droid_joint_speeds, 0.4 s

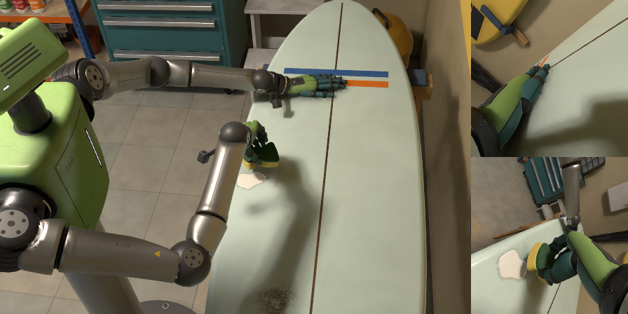R joints 65 -4 -77 82 63 -57 -36, 462 256 959, 38 13 -92, -32 95 0, 33, tips 17 17 126, 21 66 126, 4 64 126, -13 59 122, -28 58 109. L joints 22 54 -26 63 32 -13 30, 637 593 832, 44 12 -89, -86 -22 -46, 29, tips 56 -104 75, 27 -143 97, 5 -153 102, -17 -144 99, -39 -122 87. Camera 625 -769 2075, -14 66 -73, 99 10 -10

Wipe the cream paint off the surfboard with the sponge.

[0.16, -0.19, -0.50, -0.14, 0.10, 0.41, 0.21, 0.81, 0.000, 0.000, 0.000, 0.000, 0.000, 0.000, 0.000, 0.000, 0.000, 0.000, 0.000, 0.000, 0.000, 0.000, 0.000, 0.00, 0.00, 0.01, 0.00, 0.00, 0.00, 0.00, 0.72, 0.000, 0.000, 0.000, -0.001, 0.002, 0.003, -0.002, 0.004, 0.001, -0.003, -0.001, -0.007, -0.001, 0.002, -0.002]
